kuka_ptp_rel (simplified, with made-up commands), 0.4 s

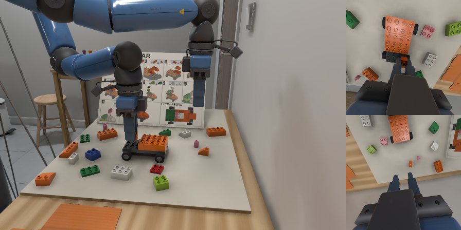R joints -22 59 34 0 -93 -164, 685 24 196, 0 0 -100, -9 100 0, 26. L joints -28 20 86 0 -106 33, 499 -5 85, 0 0 -100, 9 -100 0, 15. Torso joints 705. Base. Camera 743 -614 396, -18 92 -36, 98 20 1

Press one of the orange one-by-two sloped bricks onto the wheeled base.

R: PTP_REL {A1 -0.01, A2 -0.03, A3 0.06, A4 -0.01, A5 -0.04, A6 0.01}
L: PTP_REL {A1 0.04, A2 0.21, A3 -0.96, A4 0.00, A5 0.76, A6 -0.04}
L: GRIP(0.2)
